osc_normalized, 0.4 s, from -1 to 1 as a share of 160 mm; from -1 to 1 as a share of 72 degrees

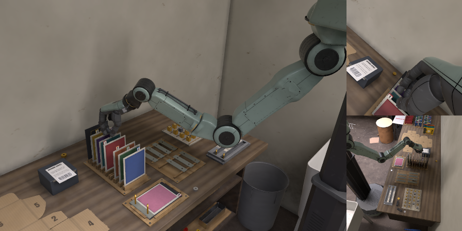R 602 501 219, 8 12 -99, 91 40 12, 8, tips 20 43 148, 30 69 150, 8 70 150, -14 48 80. Base. Camera -426 928 899, 71 -51 -48, -57 -82 3

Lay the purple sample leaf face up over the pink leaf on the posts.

[0.282, 0.010, 0.000, 0.042, -0.023, -0.107, 0.86, 0.000, 0.000, 0.000, 0.000, 0.000, 0.000, 0.000, 0.000, 0.000, 0.000, 0.000, 0.000, 0.000, 0.000, 0.000]
